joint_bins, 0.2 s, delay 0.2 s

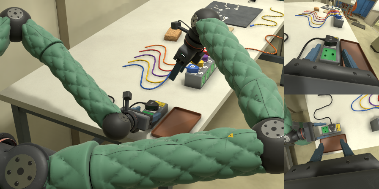R joints 134 74 -119 110 123 -81 -46, 663 -425 211, 7 42 -91, 99 -17 0, 54. L joints 105 -8 -111 110 -151 94 120, 641 -331 45, 94 -16 -31, -17 -99 0, 70. Torso joints 462. Camera -558 -750 891, 80 29 -52, 34 -94 -1

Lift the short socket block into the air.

128 128 128 128 128 128 128 124 127 129 127 124 127 124 126 162 128
